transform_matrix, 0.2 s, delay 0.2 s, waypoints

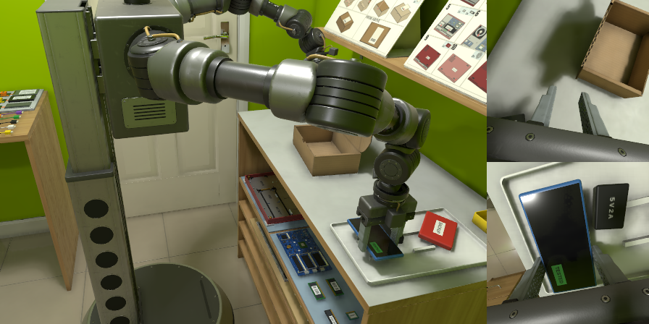R 502 -465 42, 1 0 -100, 100 -5 1, 67. L 689 186 143, 14 -57 -81, -99 -13 -8, 35. Base. Camera 15 -1040 633, 25 84 -49, 96 -27 1
right matrix: 0.049 0.999 0.008 0.502 0.999 -0.049 0.005 -0.465 0.005 0.007 -1.000 0.042; gripper: 0.067
left matrix: 0.059 -0.989 0.139 0.689 -0.813 -0.128 -0.567 0.186 0.579 -0.079 -0.812 0.143; gripper: 0.035
base: 0.000 0.000 0.000

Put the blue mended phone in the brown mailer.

right matrix: 0.058 0.998 0.005 0.502 0.998 -0.058 0.009 -0.465 0.009 0.004 -1.000 0.063; gripper: 0.057
left matrix: 0.058 -0.989 0.139 0.689 -0.813 -0.128 -0.567 0.187 0.579 -0.080 -0.812 0.143
base: 0.001 0.000 0.000
